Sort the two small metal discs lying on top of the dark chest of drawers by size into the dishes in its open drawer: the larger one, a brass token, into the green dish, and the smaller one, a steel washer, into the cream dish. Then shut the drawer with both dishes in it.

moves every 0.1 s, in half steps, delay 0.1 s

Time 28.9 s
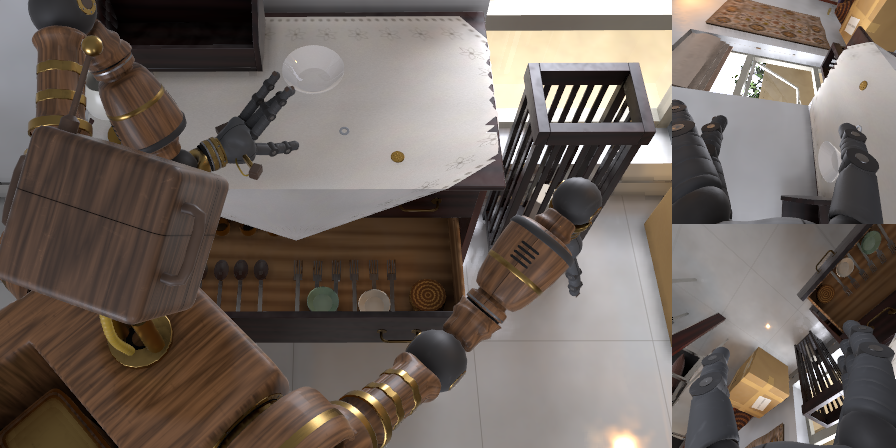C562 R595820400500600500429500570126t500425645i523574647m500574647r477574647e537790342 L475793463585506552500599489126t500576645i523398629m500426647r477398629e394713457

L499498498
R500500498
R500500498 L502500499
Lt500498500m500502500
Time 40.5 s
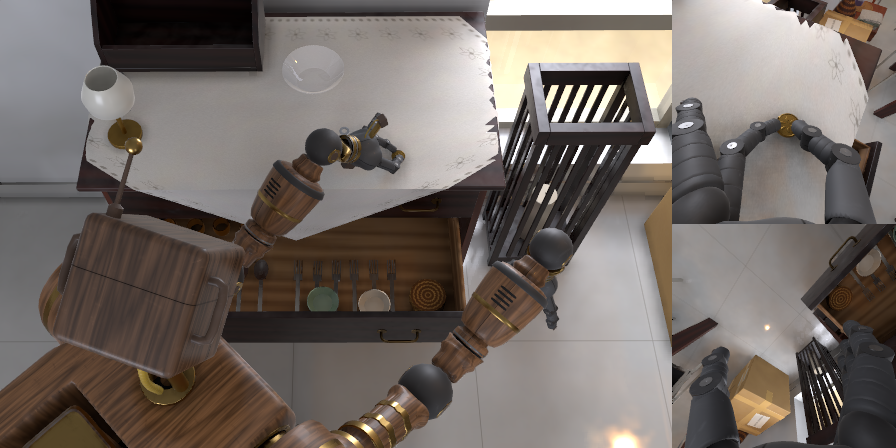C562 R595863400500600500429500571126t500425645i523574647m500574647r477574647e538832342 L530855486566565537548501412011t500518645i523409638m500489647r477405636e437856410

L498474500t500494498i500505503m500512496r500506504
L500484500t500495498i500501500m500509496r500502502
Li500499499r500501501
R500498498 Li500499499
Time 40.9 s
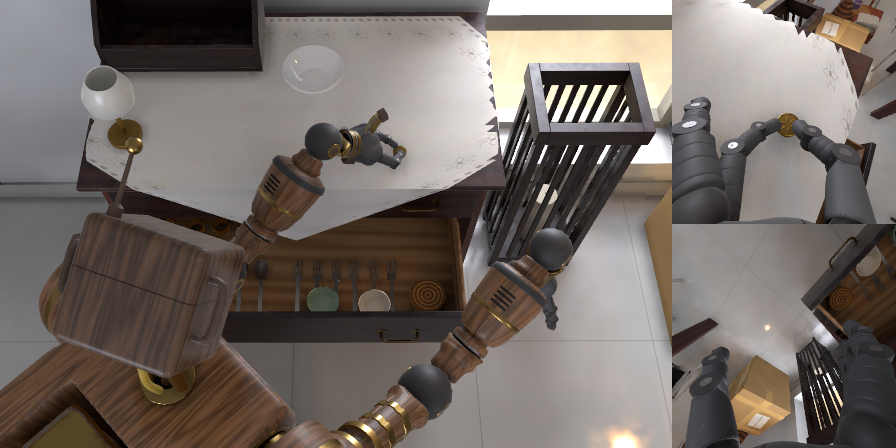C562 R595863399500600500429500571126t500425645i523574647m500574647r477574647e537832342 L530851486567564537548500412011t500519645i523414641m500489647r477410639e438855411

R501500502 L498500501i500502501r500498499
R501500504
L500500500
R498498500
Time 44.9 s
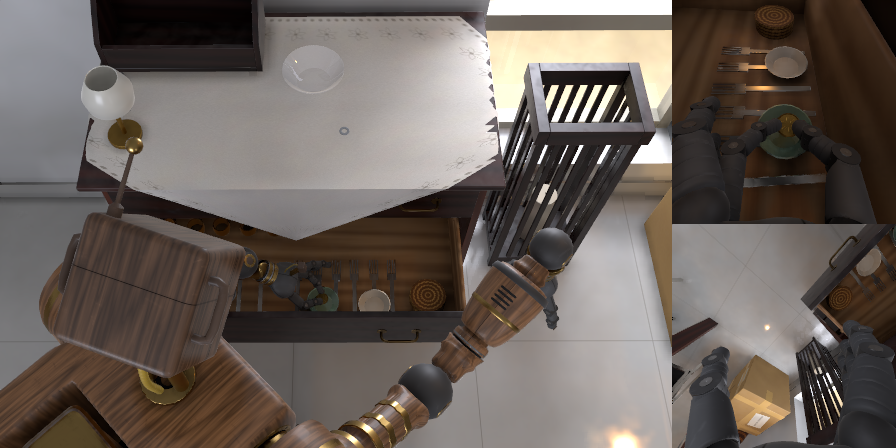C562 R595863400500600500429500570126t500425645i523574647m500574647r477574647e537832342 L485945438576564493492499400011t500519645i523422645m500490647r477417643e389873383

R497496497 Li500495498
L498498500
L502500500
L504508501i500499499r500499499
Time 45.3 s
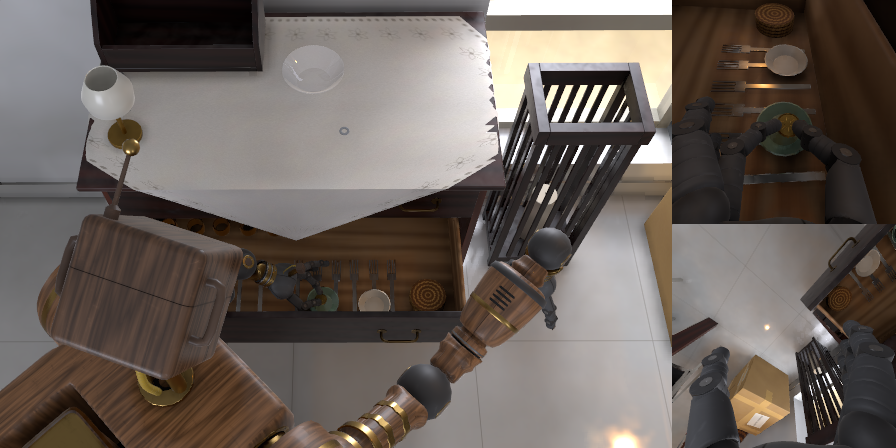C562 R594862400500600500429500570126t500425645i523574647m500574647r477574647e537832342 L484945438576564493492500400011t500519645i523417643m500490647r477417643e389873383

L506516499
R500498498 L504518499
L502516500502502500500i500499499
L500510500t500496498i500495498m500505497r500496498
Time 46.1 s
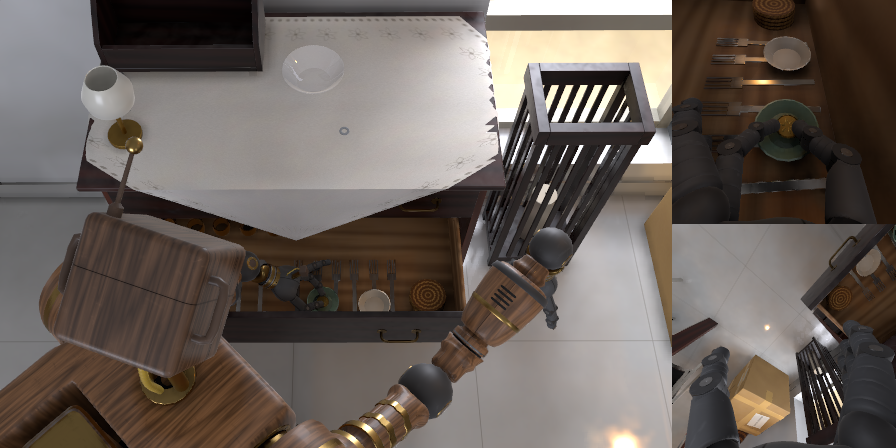C562 R595863399500600500429500571126t500425645i523574647m500574647r477574647e537832342 L486950438576565493490500400017t500519645i523402633m500484646r477404635e392873384

Lt500503500
R500500502 Li500498498r500496497
Lt500501500i500496496
L498496501500498500500i500497497
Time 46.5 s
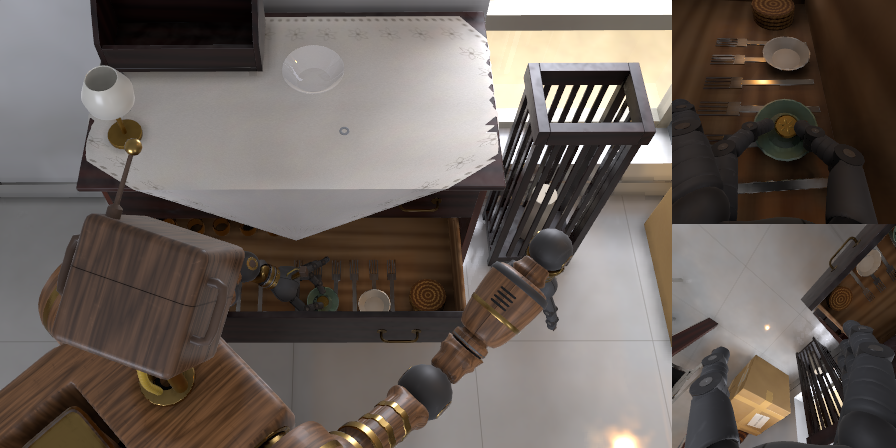C562 R595863399500600500429500570126t500425645i523574647m500574647r477574647e537832342 L486950438576565493491500400023t500522645i523401632m500481646r477398629e392873384

L496488499i500496496
R498498500 L496476499499500498500i500497498
L500460498499506498500
L503444495500514498500t500501500i500497497m500499500
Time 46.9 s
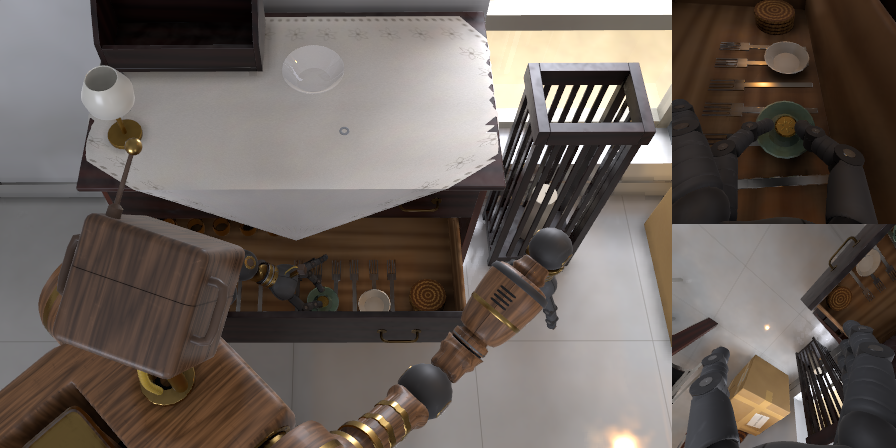C562 R595863400500600500429500570126t500425645i523574647m500574647r477574647e537832342 L485946438577564493491500400023t500522645i523399631m500480646r477397629e390873383

R500500498 L507428489501518496500
L505414487499518496500i500499499
R500498498 L506404485497516495500
L506398483499512496500
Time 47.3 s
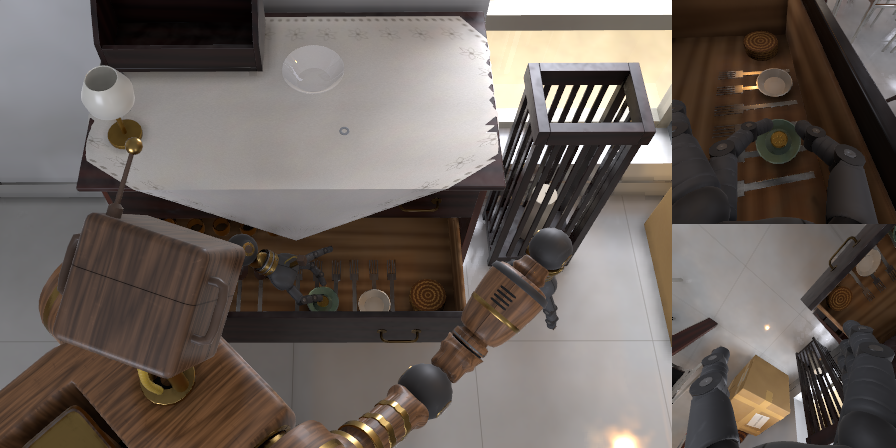C562 R595863400500600500429500570126t500425645i523574647m500574647r477574647e537832342 L486929435577562483479500402025t500522645i523397629m500480646r477397629e386872384

L505396481499506496500
L503398478497498495500
L501396478497492495500
R499498498 L503396480499486496500
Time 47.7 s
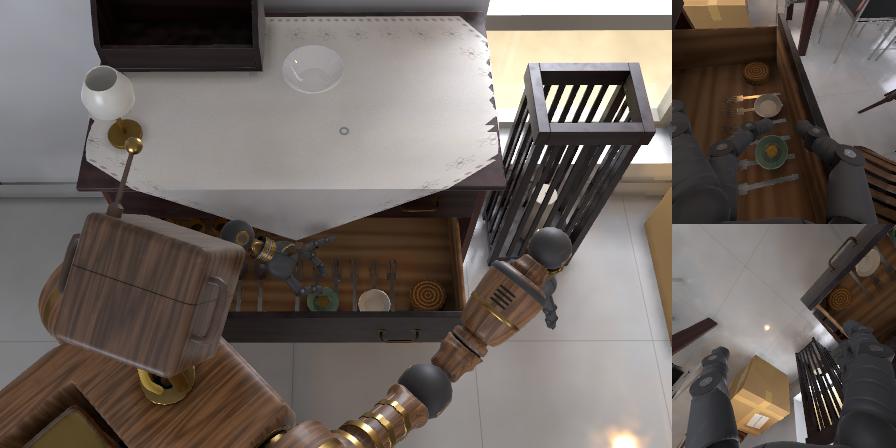C562 R594863400500600500429500570126t500425645i523574647m500574647r477574647e537832342 L487907431578560482477500403025t500523645i523397629m500480646r477397629e380871384

R502500499 L508398483499478496500
L510400486499470496500
L509404490499466496500
L505410495501466496500
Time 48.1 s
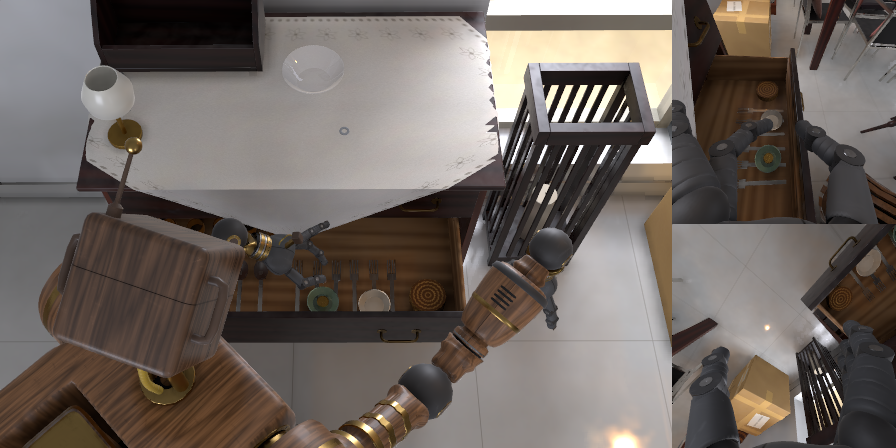C562 R595863400500600500429500571126t500425645i523574647m500574647r477574647e538832342 L489882428582557499499500400025t500523645i523397629m500479646r477397629e376871377

L505414503500466498500
L507414512500464500500
R500500502 L510412525500464500500
L513412540500464500500
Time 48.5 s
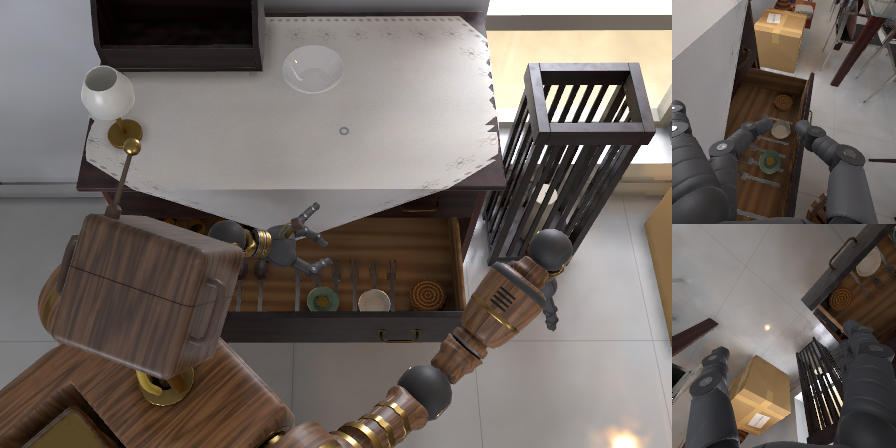C562 R595862399500600500429500571126t500425645i523574647m500574647r477574647e537832342 L490865430580557518522500403025t500523645i523397629m500479646r477397629e385873370

L515420557500464502500
R500498502 L513430571500464502500
L515442582500466502500
L515458590497466503500
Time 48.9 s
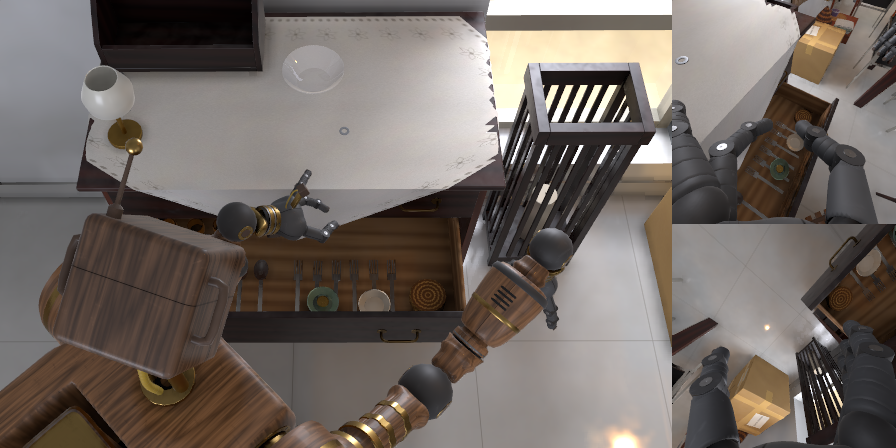C562 R595862400500600500429500570126t500425645i523574647m500574647r477574647e537832342 L493849444572558539548500412025t500523645i523397629m500479646r477397629e406874374

R498500500 L513474596497464503500
L513488600499464504500
L513500600499464504500
L510508601499464504500
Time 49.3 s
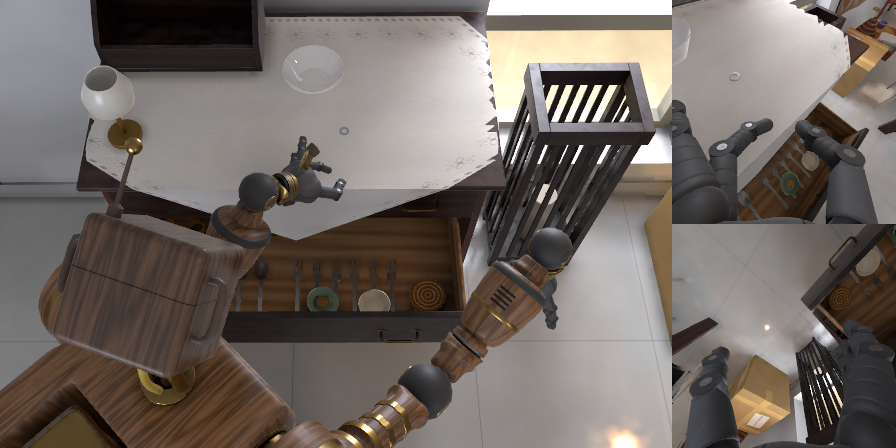C562 R595863400500600500429500570126t500425645i523574647m500574647r477574647e537832342 L496844466558560555569499428025t500523645i523397629m500479646r477397629e419870389

L508518601497464503500
L507524597498466501500
L506526586498468501500
L505524573498472501500
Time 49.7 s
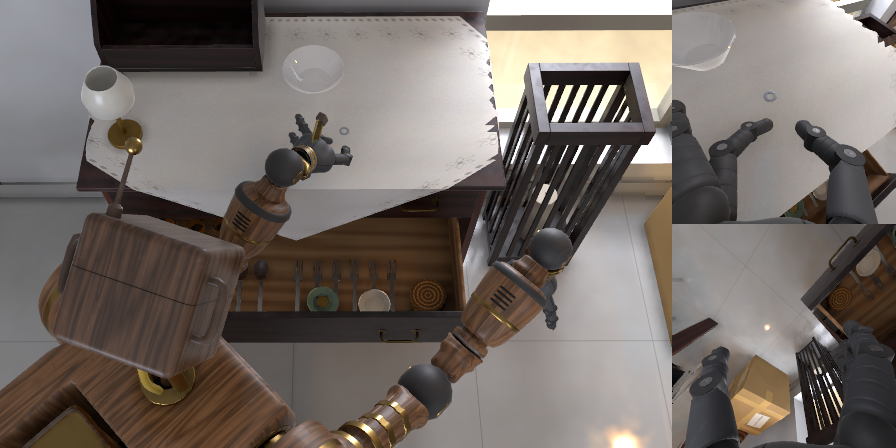C562 R595863400500600500429500570126t500425645i523574647m500574647r477574647e537832342 L497849490538563567587499451025t500523645i523397629m500479646r477397629e426864403

L504522561500478502500
L503518546500484502500
R500498500 L501512529500488500500
L500508516500494500500
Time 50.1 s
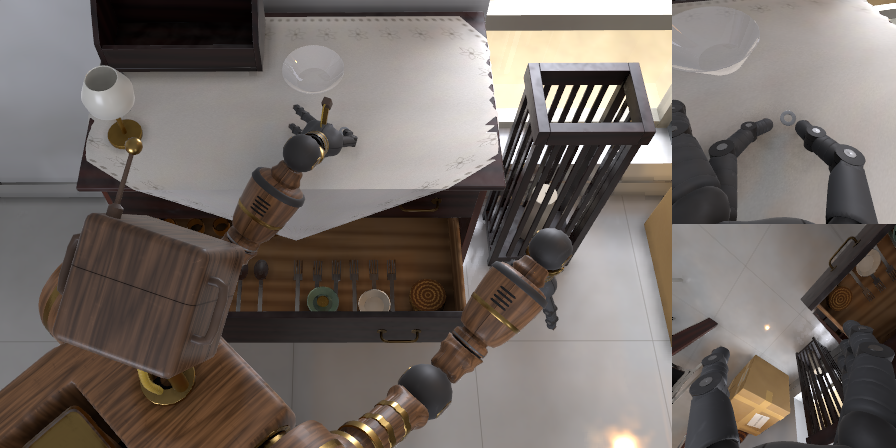C562 R595863400500600500429500570126t500425645i523574647m500574647r477574647e537832342 L498852500529564571593500462025t500523645i523397629m500479646r477397629e429861408

hold
hold
hold
hold
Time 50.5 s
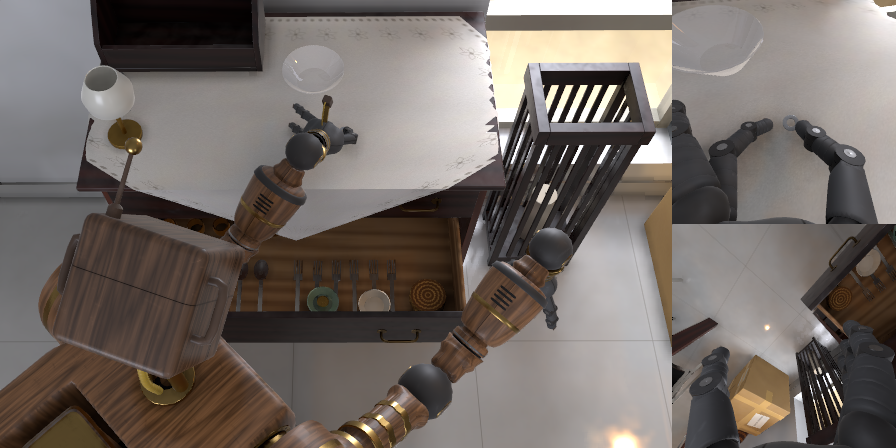C562 R595862400500600500429500570126t500425645i523574647m500574647r477574647e537832342 L498853502528564571593500464025t500523645i523397629m500479646r477397629e430860409

L505504503
L511508507
L511510507
L509510504
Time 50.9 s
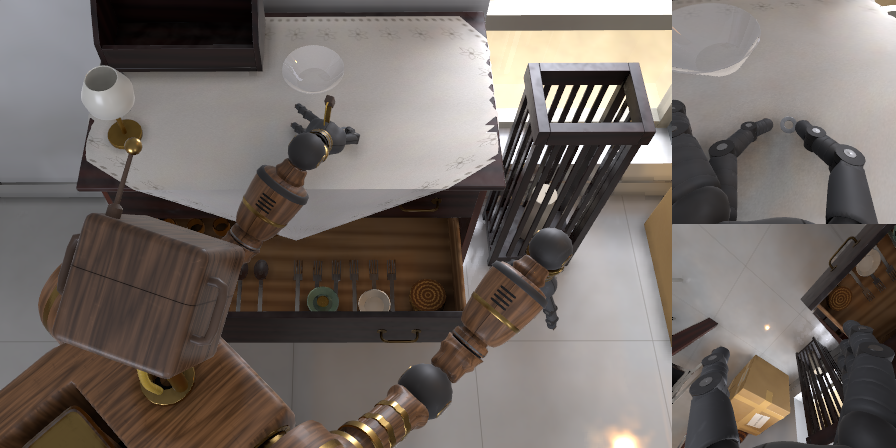C562 R595862400500600500429500570126t500425645i523574647m500574647r477574647e537832342 L499854503528564571593500464025t500523645i523397629m500479646r477397629e431860409

L505512503
L502512500
L500512500
L499512498r500501501
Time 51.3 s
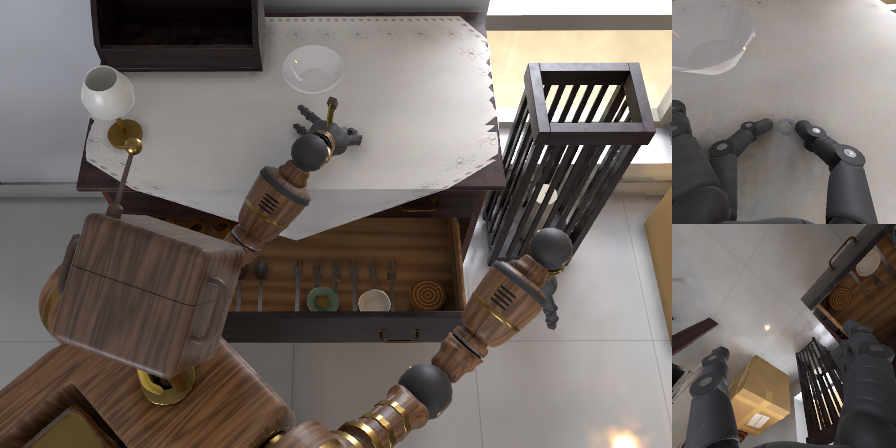C562 R595862400500600500429500570126t500425645i523574647m500574647r477574647e537832342 L501857503528564572593500464025t500523645i523397629m500479646r477397628e431860408

Lr500501501
hold
Lt500495500m500504500
hold
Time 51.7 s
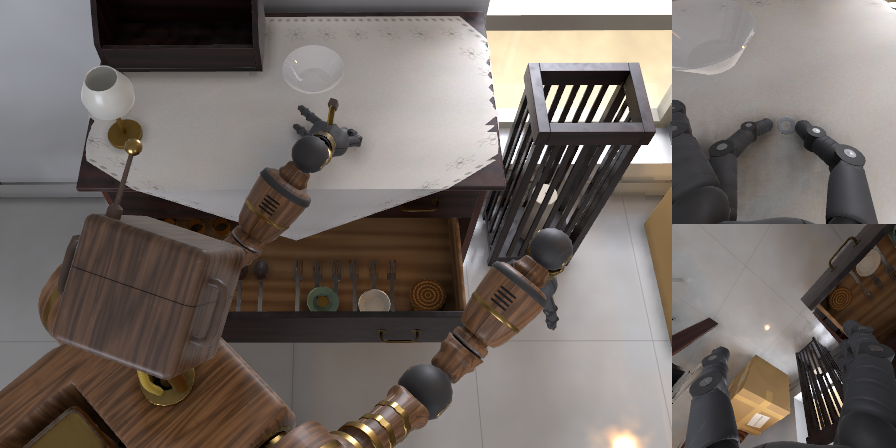C562 R595862399500600500429500570126t500425645i523574647m500574647r477574647e537832342 L501857503527564572593501463025t500523645i523397629m500480646r477396628e431860408

Lm500504500
Lt500495500m500504500
Lt500495500m500504500r500501501
Lt500495500m500504500
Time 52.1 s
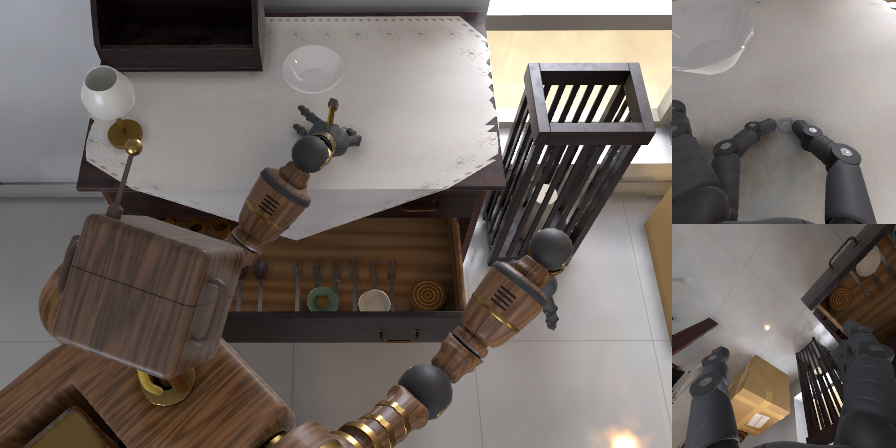C562 R595862399500600500429500570126t500425645i523574647m500574647r477574647e537832342 L501857503528564572593501463016t500518645i523397629m500484646r477396628e431860408

Lt500495500m500505500
Lt500494500m500505500
Lt500494500m500505500
Lt500494500m500505500
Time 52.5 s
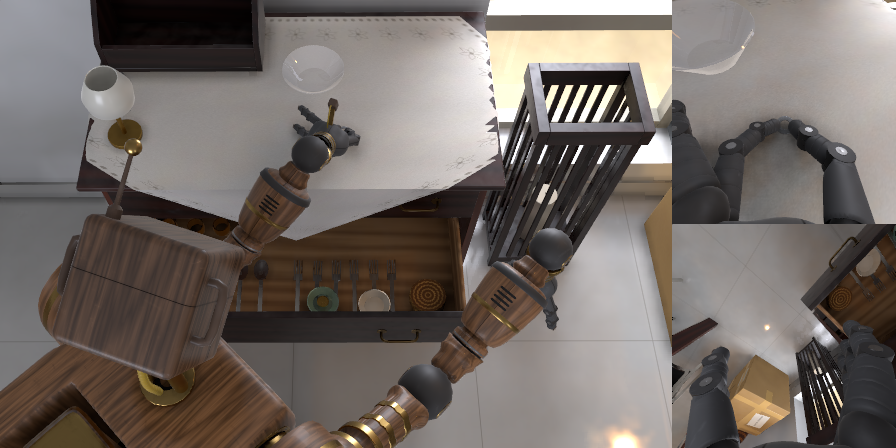C562 R595862399500600500429500570126t500425645i523574647m500574647r477574647e537832342 L501857503528564572593501463005t500513645i523397629m500489647r477396628e431860408

Lt500496500m500499500
Lt500495498i500501501m500507497r500502502
L500510502t500492496i500506505m500513494r500505504
Lt500489494m500518491r500508507
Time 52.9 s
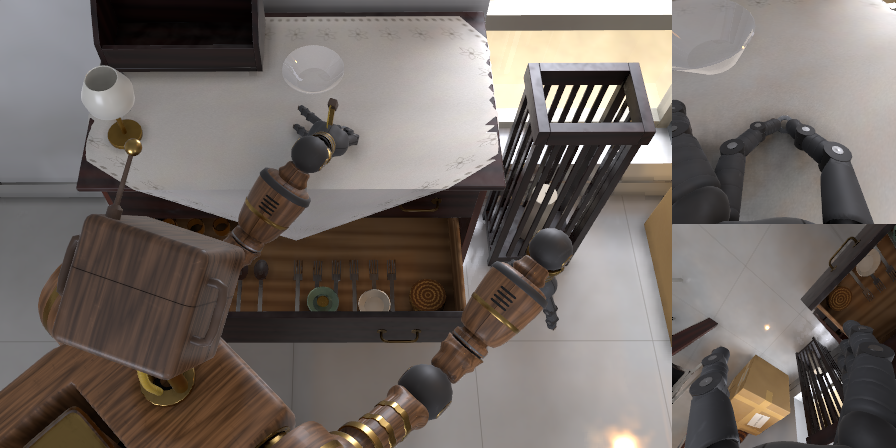C562 R595862399500600500429500570126t500425645i523574647m500574647r477574647e537832342 L501857503528564572593501463005t500511646i523398629m500489647r477396628e431860408

L498506500i500506505r500507506
L500498500i500506505r500506505
L500488500i500506505r500507506
R498498500 L498478500i500507505
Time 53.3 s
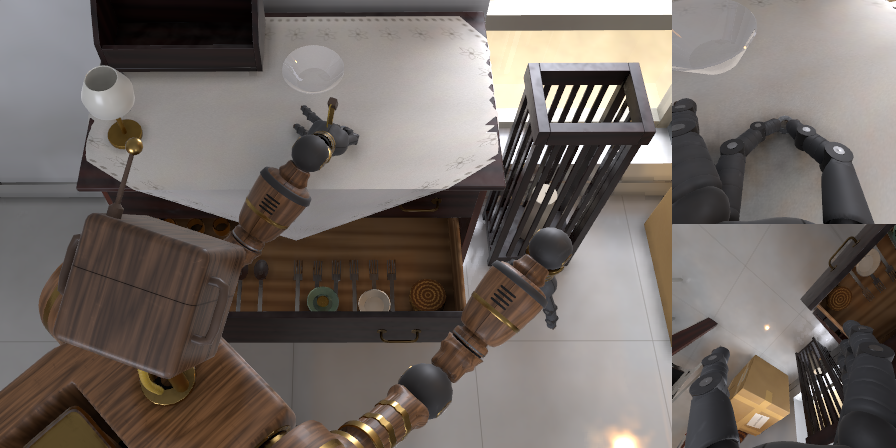C562 R594863400500600500429500570126t500425645i523574647m500574647r477574647e537832342 L500856503527565571593501464005t500512645i523406636m500489647r477400632e431860408

R500500498 L502472500i500507504r500506505
R502500499 L504474499t500492496i500506504m500513494r500506505
R502500499 L504482499t500495498i500505503m500509497r500507505
Li500505503r500505503
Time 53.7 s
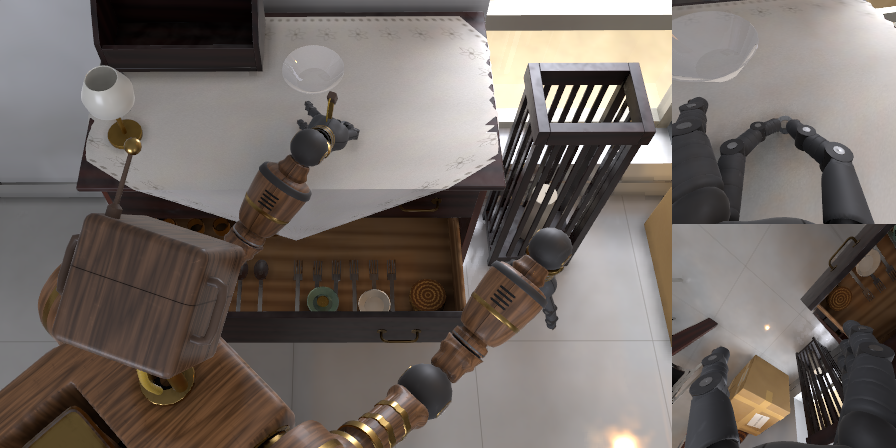C562 R595863400500600500429500571126t500425645i523574647m500574647r477574647e537832342 L501851503528564571593500464005t500512645i523412640m500489647r477406636e432859410

Li500501501r500502501
L496498499i500501500r500497498
hold
L496500499i500498498
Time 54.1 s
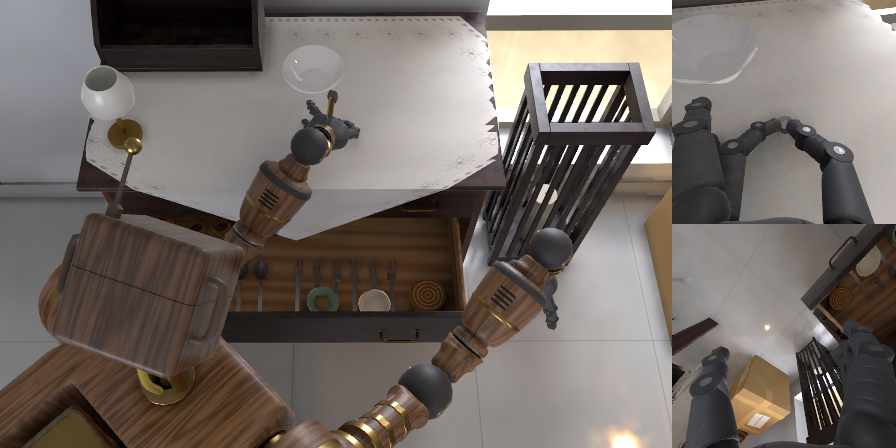C562 R595862400500600500429500571126t500425645i523574647m500574647r477574647e538832342 L501851503528564571593500464005t500512645i523416642m500489647r477411640e433858410

Li500501500
L498496493500502500500
L497490481502506500500
L493486461502512500500
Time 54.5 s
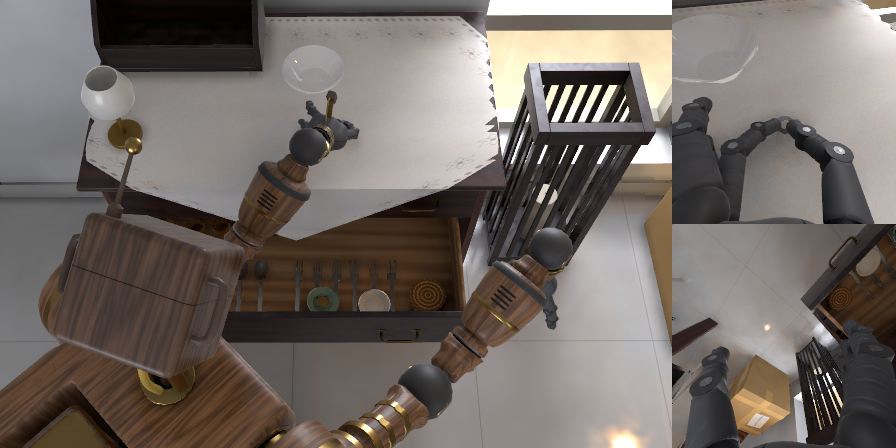C562 R595863400500600500429500570126t500425645i523574647m500574647r477574647e537832342 L500850502529564571593500463005t500512645i523416642m500489647r477408638e432859410

L491482446502518500500
R499498498 L487478429502522500500
R500498500 L484476414502528499500t500494498m500509496
R499500504 L482480405502532499500
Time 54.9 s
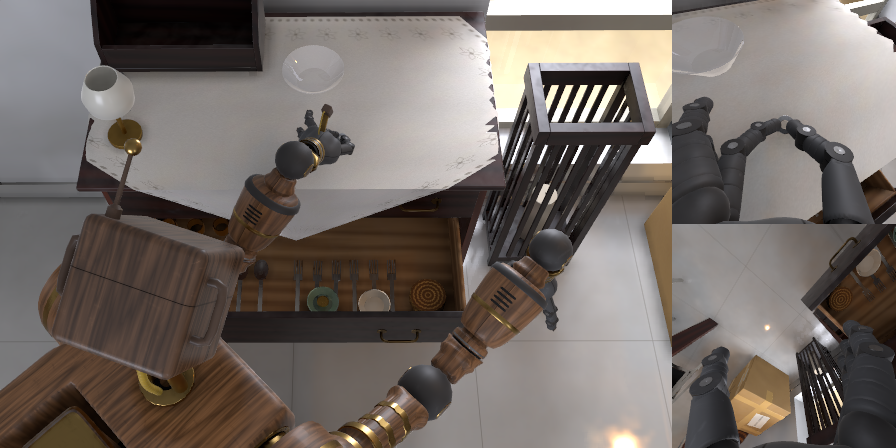C562 R595863399500600500429500571126t500425645i523574647m500574647r477574647e537832342 L498846486541563566585501447005t500512645i523416642m500489647r477408638e427864401

L481484401503534497500t500493497i500502501m500511495r500501500
L485490395503536497500t500492496i500504502m500512494r500502501
L485496393503536497500t500491496i500504502m500514494r500502501
R500498498 L487506394503536495500t500490495i500504502m500516492
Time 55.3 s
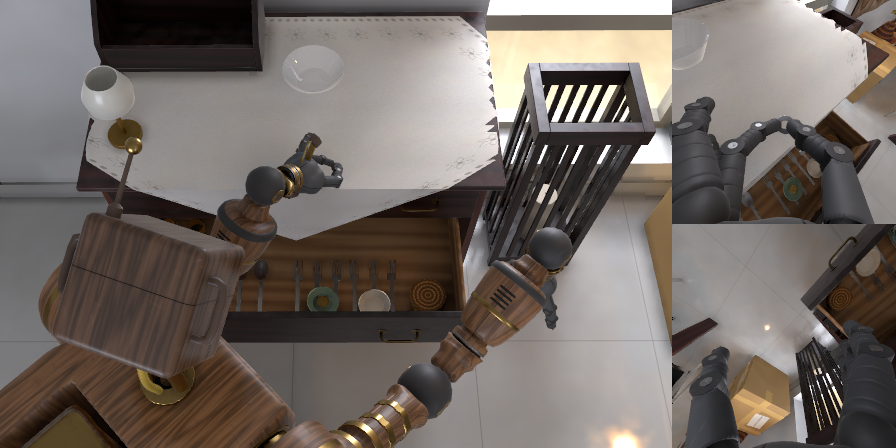C562 R595863400500600500429500570126t500425645i523574647m500574647r477574647e537832342 L495843466556560557571501429005t500512645i523418643m500489647r477412641e421869392

L488518396503536495500t500489495m500517492
R500498498 L492534399504538493500i500502501r500497498
L494548406504538493500
L498560415502536492500
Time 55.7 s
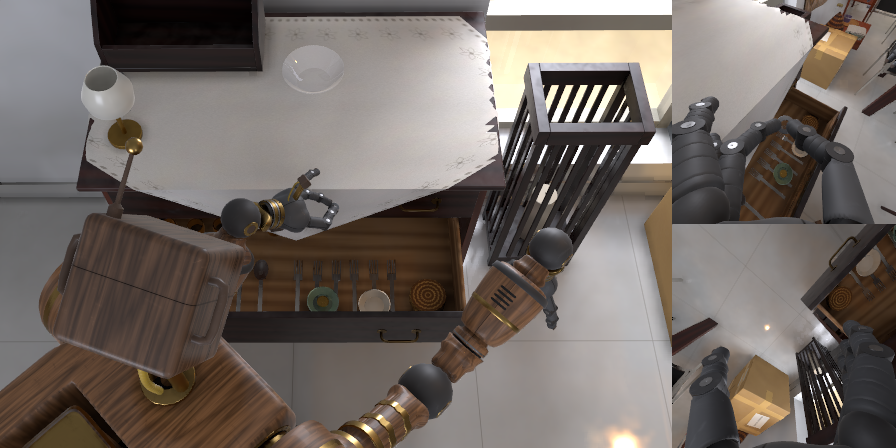C562 R595862400500600500429500570126t500425645i523574647m500574647r477574647e538832342 L493849444572556541549501413005t500512645i523421645m500489647r477415643e411873374

L504574427502536492500
L509588445502534492500
L515598463499532494500
L522602479499532498500
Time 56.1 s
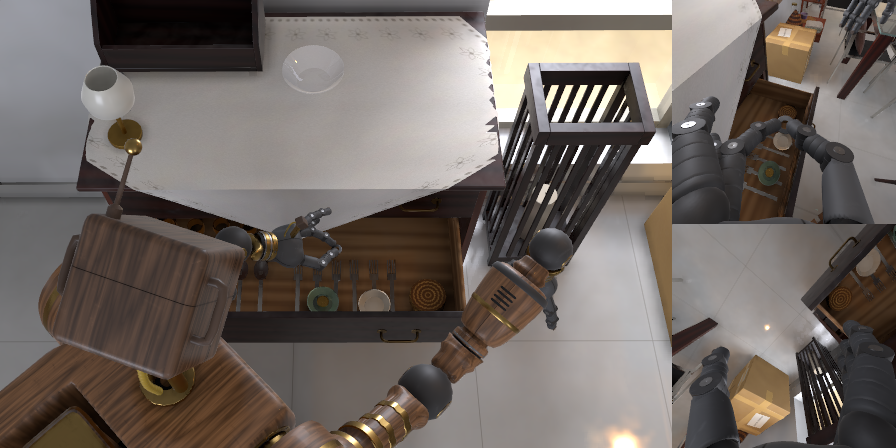C562 R595862399500600500429500570126t500425645i523574647m500574647r477574647e538832342 L495866429583551522525500403005t500512645i523422645m500489647r477415642e395873360

L528602495500532502500
L535600509499530504500
L539598518499528506500
R500500500 L539596524501526506500
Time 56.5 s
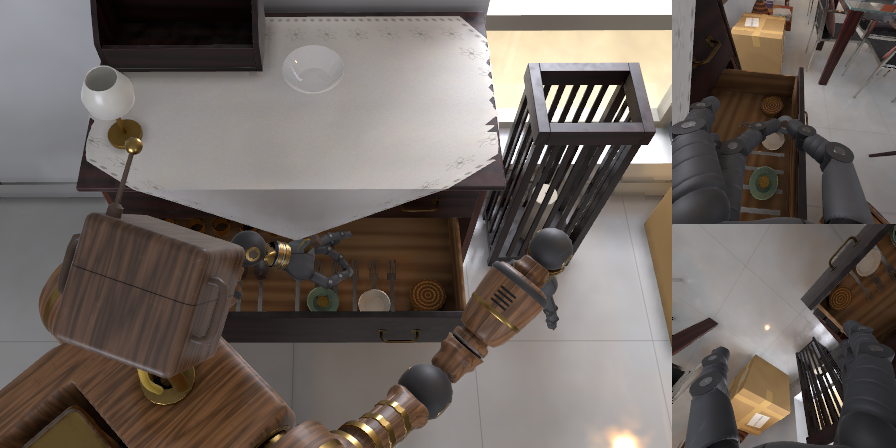C562 R595863400500600500429500570126t500425645i523574647m500574647r477574647e537832342 L503891429585553499499500400005t500512645i523422645m500489647r477415642e393874370

L537594526502522509500
R498498500 L536594528502520509500
R500500498 L539598526501518511500
L537600524501516511500
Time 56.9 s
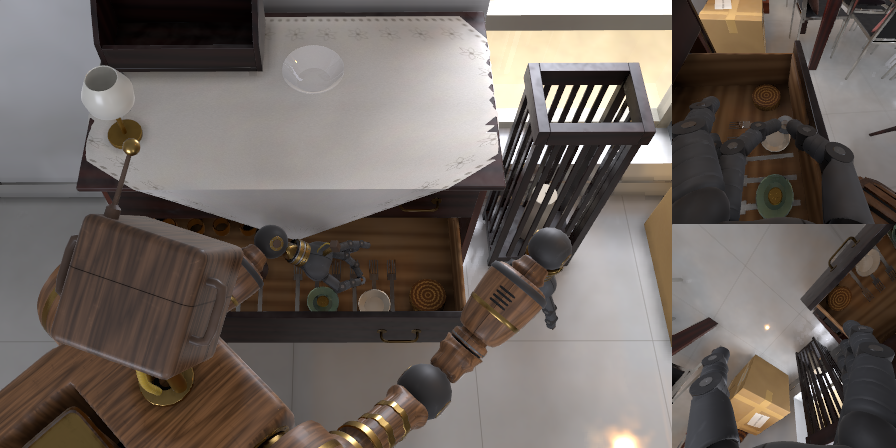C562 R594862400500600500429500570126t500425645i523574647m500574647r477574647e537832342 L510910434581557488485500401005t500512645i523422645m500489647r477415642e401874378

L533600518502512509500
R500498500 L524596510502508509500
L517590504502506509500
L512578501
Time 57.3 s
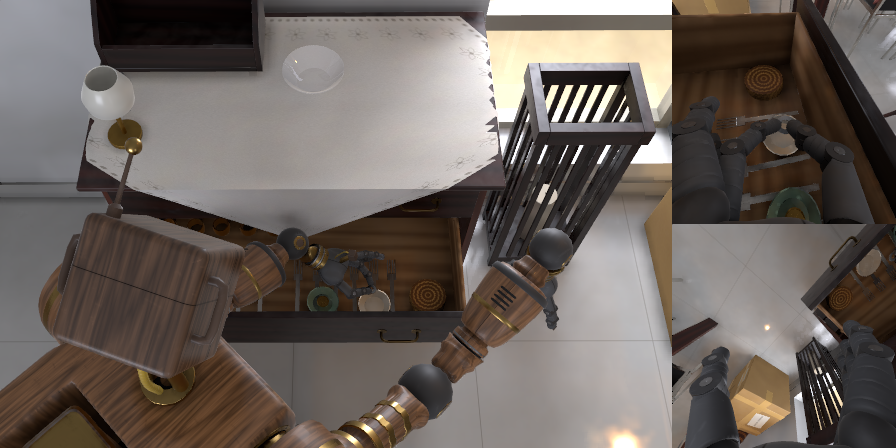C562 R595862399500600500429500571126t500425645i523574647m500574647r477574647e538832342 L517934437576563481475500403005t500512645i523422645m500489647r477415642e416871390

R498500501 L509562498501502504500
L505546495
L503530497501500502500
L501516496t500492496i500501501m500512494
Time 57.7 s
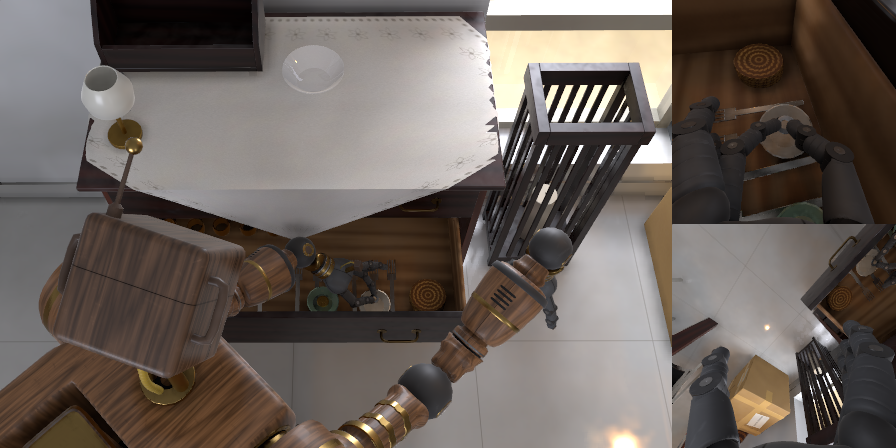C562 R595863400500600500429500570126t500425645i523574647m500574647r477574647e537832342 L519945437574564480474500403005t500512645i523422645m500489647r477415642e422868394

L500506498t500495498i500499500m500508497r500496497
Li500497499r500495497
Li500496498r500494496
Li500496498m500508496
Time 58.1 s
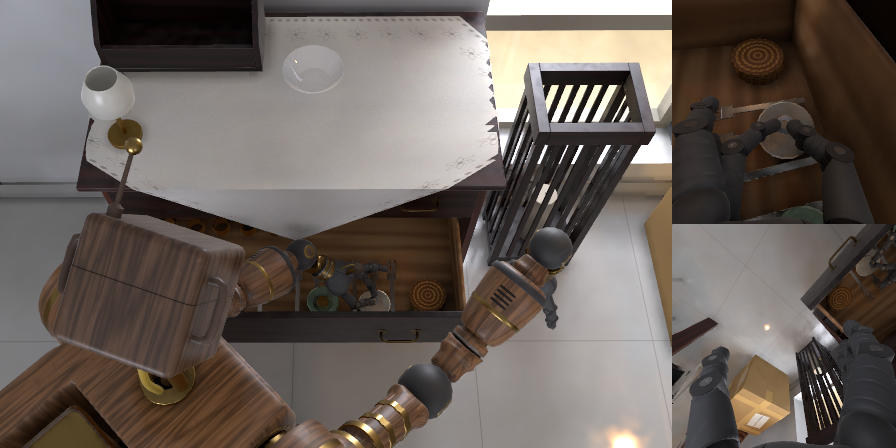C562 R595863400500600500429500571126t500425645i523574647m500574647r477574647e537832342 L519946436574564480474500403005t500512645i523420644m500489647r477412641e422868394

hold
R499498498
R500500502 L498498501
L498498501
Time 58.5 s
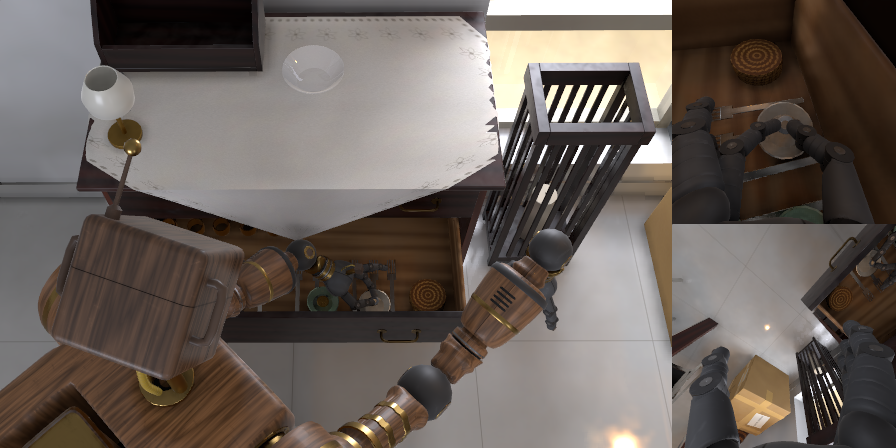C562 R595863399500600500429500570126t500425645i523574647m500574647r477574647e537832342 L519945436574565480474500403005t500512645i523417643m500489647r477411640e422868394

hold
L498498500i500499499r500497498
hold
L500500498
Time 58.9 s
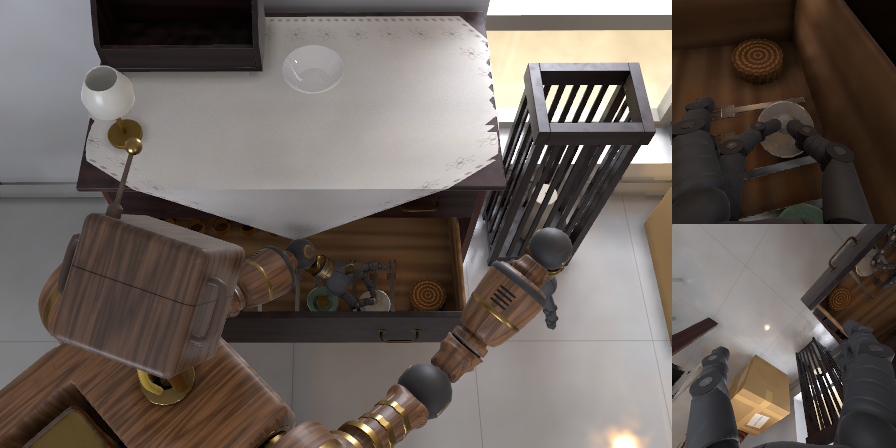C562 R595863400500600500429500570126t500425645i523574647m500574647r477574647e537832342 L519945437574565481474500403005t500512645i523417643m500489647r477409639e422868394

R500498498 L502510499
L505518497
L502518499
R500500500 L502514499i500499500m500508497
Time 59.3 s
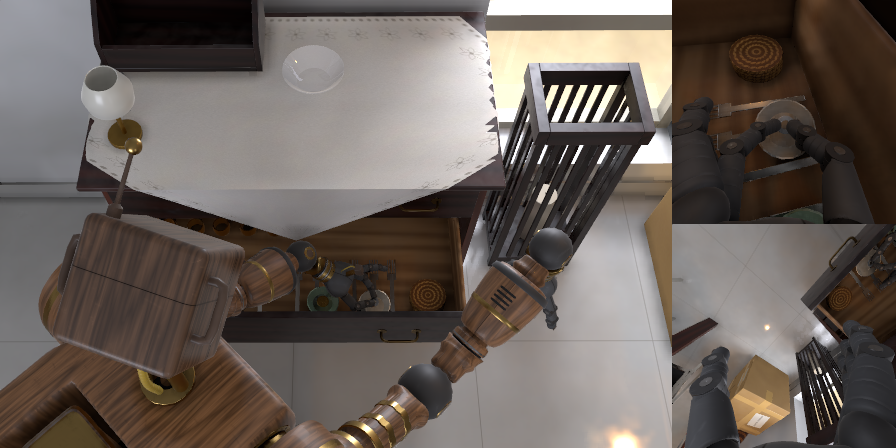C562 R595862400500600500429500570126t500425645i523574647m500574647r477574647e537832342 L519948436574564480474500403005t500512645i523416642m500489647r477408638e423868395

L500510500t500497499i500495497m500505498r500497498
L502504500t500502499i500488492m500500499r500496497
Lt500505500i500485490m500496500r500490492
Lt500505500i500485489m500495500
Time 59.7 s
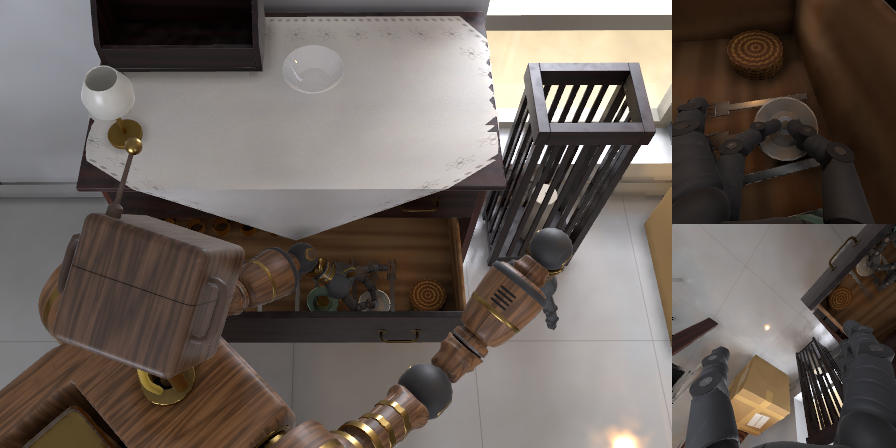C562 R595863400500600500429500571126t500425645i523574647m500574647r477574647e538832342 L520950436574564480474500403006t500513645i523406636m500489646r477404635e425867396

Lt500505500i500491493r500493494
Lt500504500
Lt500504500
L500498498t500501500i500498498
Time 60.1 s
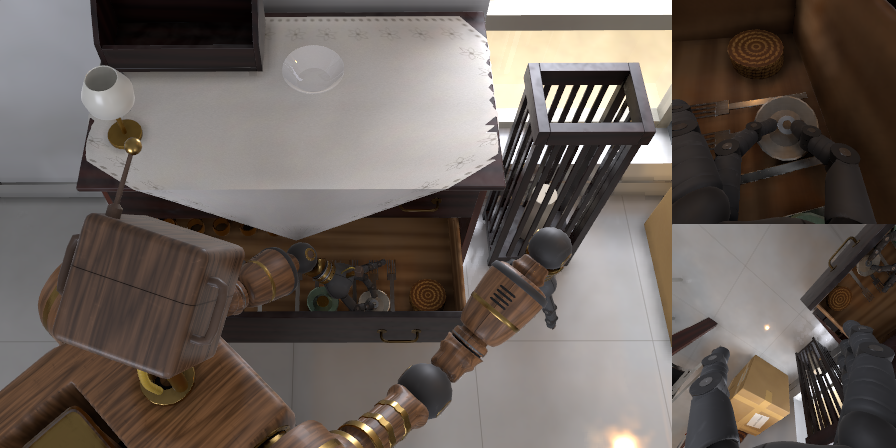C562 R594863400500600500429500570126t500425645i523574647m500574647r477574647e537832342 L519950436574565481475500403015t500517645i523399631m500485647r477398630e425867396

L502492499
L500480498499500498500t500499500
L492466500497502495500
L481452503498502491500
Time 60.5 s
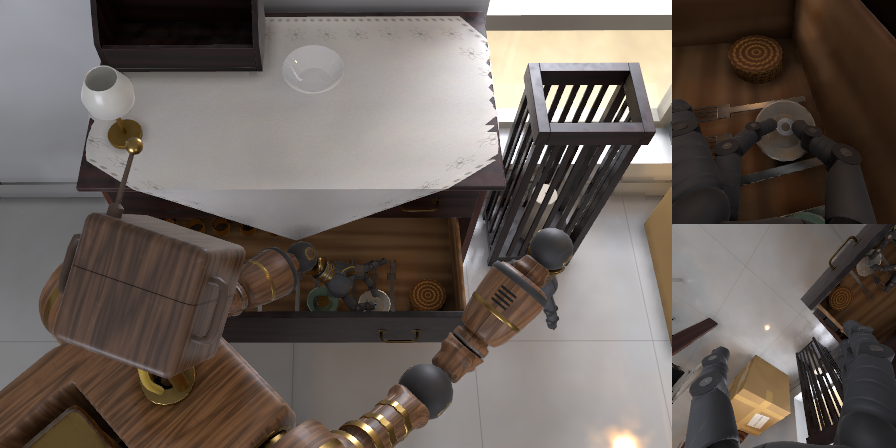C562 R595863400500600500429500571126t500425645i523574647m500574647r477574647e538832342 L519946436575563479474499403016t500518645i523399631m500484647r477398629e422868394

L471436501499498489500
L462426495496494491500
L454420485498492493500
R499498498 L451418474499490494500
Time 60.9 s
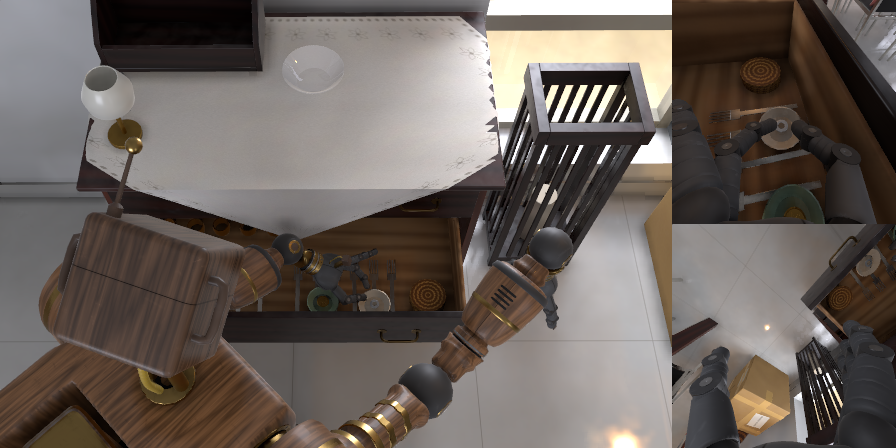C562 R595863400500600500429500570126t500425645i523574647m500574647r477574647e538832342 L513933436579559481477500403015t500518645i523399631m500484647r477398629e412871389

R498498500 L444420461499488496500
R498498500 L440426452499488498500
R500500502 L440434444499488498500
R500500502 L440442436498488500500
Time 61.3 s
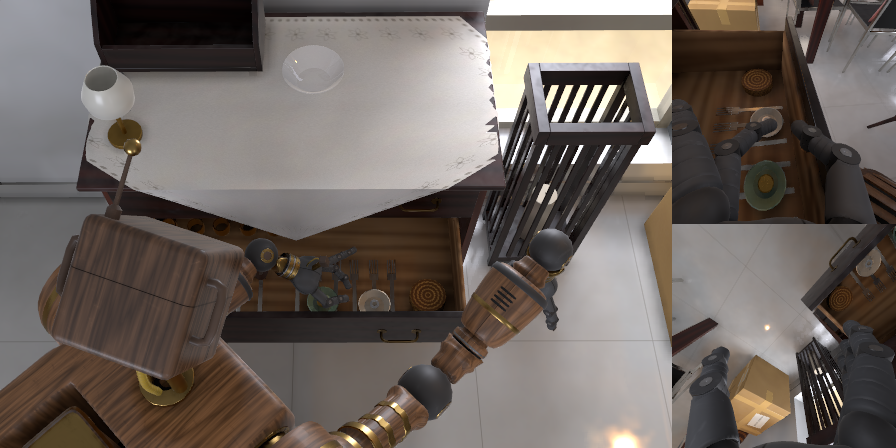C562 R595863399500600500429500570126t500425645i523574647m500574647r477574647e537832342 L499914425582557489486500401015t500518645i523399631m500484647r477398629e391873372

R500498502 L438454427500492500500
L439464421500494500500
L440476415
L441486413500502500500
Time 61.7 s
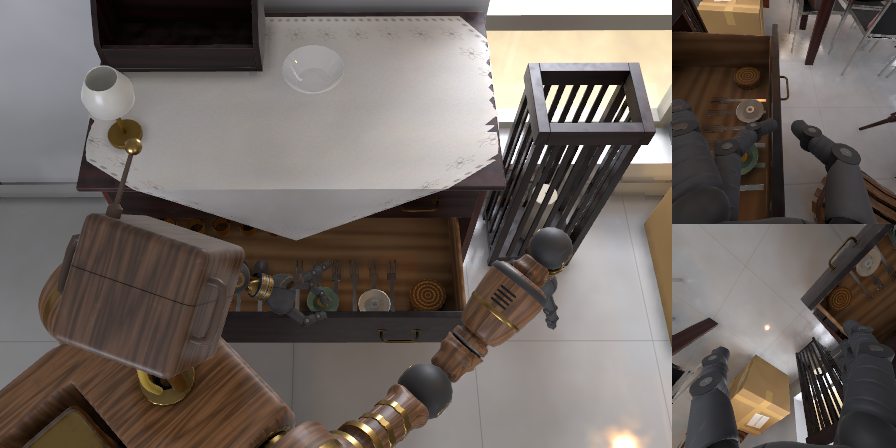C562 R595862400500600500429500570126t500425645i523574647m500574647r477574647e537832342 L485906408582557493492500400015t500518645i523399631m500484647r477398629e376869353

R500500498 L443502414500504500500
L442514416499504498500
L440528419
L438540427
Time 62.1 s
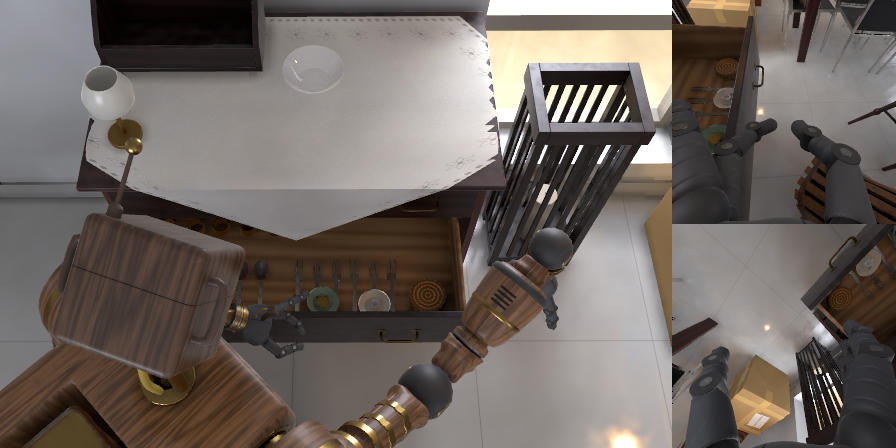C562 R595862400500600500429500570126t500425645i523574647m500574647r477574647e538832342 L472909390582557491490500401015t500518645i523399631m500484647r477398629e366859335

L438550442500498500500
L441556457500494500500
L447556473500490500500
L454550485500488500500
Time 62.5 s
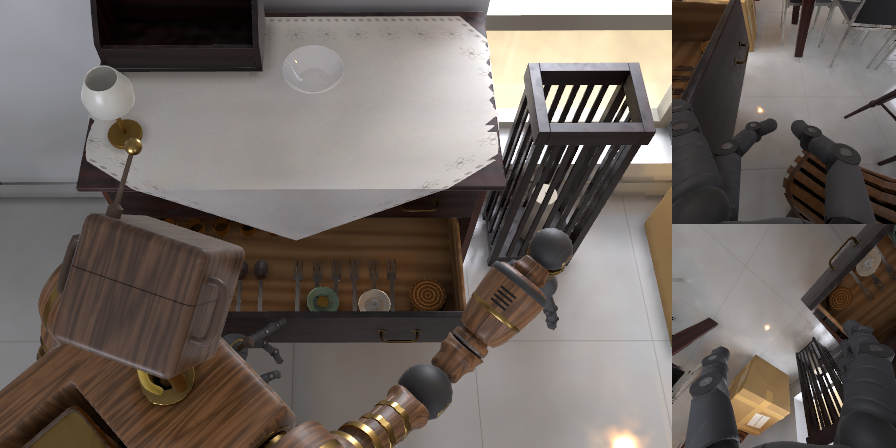C562 R595862399500600500429500570126t500425645i523574647m500574647r477574647e538832342 L460920380582557495494500400015t500518645i523399631m500484647r477398629e357850328

L467538492500490502500
L476526496500492502500
R500500500 L488514499
L496504501
